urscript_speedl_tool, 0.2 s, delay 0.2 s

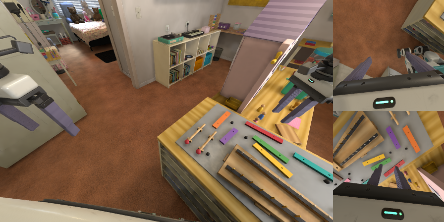R 457 331 292, 0 100 0, 6 0 100, 45. L -340 275 190, 0 100 0, 99 0 -13, 128. Base. Head 8 47. Camera 534, 0 73 69, 100 0 0

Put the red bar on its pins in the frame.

speedl(in_tool([-0.060, 0.058, 0.145, 0.00, -0.03, 0.71]), a=5) # right
rq_move(166) # right
speedl(in_tool([0.000, 0.000, 0.000, 0.00, 0.00, 0.00]), a=5) # left
rq_move(0) # left
set_base([0.000, 0.000, 0.00])
set_head([0.00, 0.00])
